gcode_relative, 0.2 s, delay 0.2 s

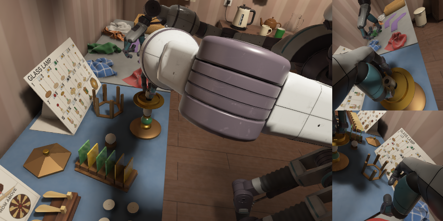R 775 -491 967, -4 4 -100, 71 70 0, 16, tips 24 33 134, 25 83 136, 9 54 93. L 660 -190 970, 0 0 -100, -39 92 0, 33, tips 22 -31 153, 34 -84 155, 9 -84 155. Base. Camera 618 588 1481, -4 -79 -61, -99 -5 14

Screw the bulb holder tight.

T1 G91 G1 X0.0 Y0.0 Z0.0 A0.0 B0.0 C0.0 S15.8
T2 G91 G1 X-0.2 Y0.3 Z0.1 A0.2 B0.2 C12.7 S33.1
T2 M100 (middle) 0.5 -1.0 0.5
